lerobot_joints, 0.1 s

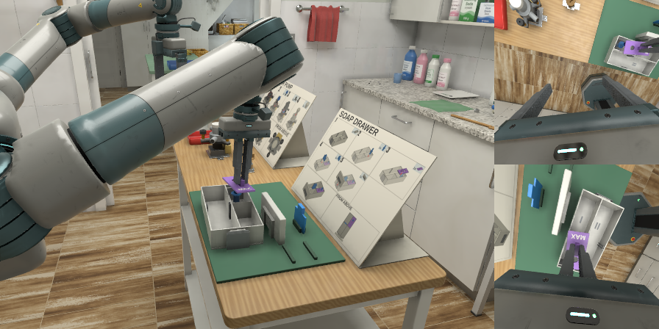R joints 114 8 -120 82 -57 73 -16, 621 -5 125, -10 -2 -100, -97 23 9, 11. L joints 122 46 -99 99 -66 100 -127, 572 279 303, 0 0 -100, 0 -100 0, 128. Torso joints 629. Camera 64 -763 565, 56 73 -39, 80 -60 1
{"right_j1.pos": 114.4, "right_j2.pos": 8.2, "right_j3.pos": -119.8, "right_j4.pos": 82.4, "right_j5.pos": -56.6, "right_j6.pos": 73.4, "right_j7.pos": -15.9, "right_grip.pos": 8, "left_j1.pos": 122.0, "left_j2.pos": 45.7, "left_j3.pos": -99.2, "left_j4.pos": 98.7, "left_j5.pos": -66.0, "left_j6.pos": 100.4, "left_j7.pos": -126.6, "left_grip.pos": 100, "t1.pos": 628.9}

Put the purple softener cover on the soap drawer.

{"right_j1.pos": 113.8, "right_j2.pos": 5.5, "right_j3.pos": -120.5, "right_j4.pos": 77.9, "right_j5.pos": -54.3, "right_j6.pos": 73.0, "right_j7.pos": -7.1, "right_grip.pos": 0, "left_j1.pos": 122.0, "left_j2.pos": 45.6, "left_j3.pos": -99.1, "left_j4.pos": 98.7, "left_j5.pos": -66.0, "left_j6.pos": 100.4, "left_j7.pos": -126.5, "left_grip.pos": 100, "t1.pos": 629.0}
